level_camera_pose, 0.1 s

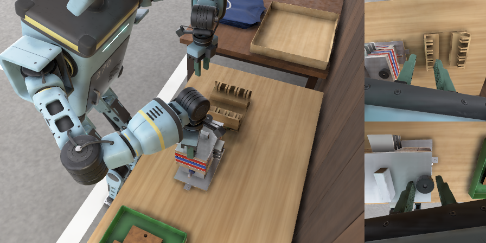R 14 814 570, -1 100 -1, -21 -1 -98, 41. L 56 733 861, 0 100 0, 66 0 75, 36. Base. Camera 1005, -2 77 64, 100 2 0
R504704392499600499479499402041 L514683465500600500566500575036 B500500500

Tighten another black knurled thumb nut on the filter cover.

R504703393499600500528500404041
